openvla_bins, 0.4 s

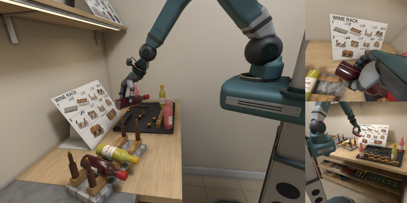R -121 -4 708, -6 100 -7, -67 1 74, 44, tips 14 17 124, 21 76 125, 4 77 126. Base. Camera 462, -4 -94 -34

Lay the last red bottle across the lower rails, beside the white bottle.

124 133 113 99 179 131 78 128 128 128 128 128 128 128 128 128 128 128 128
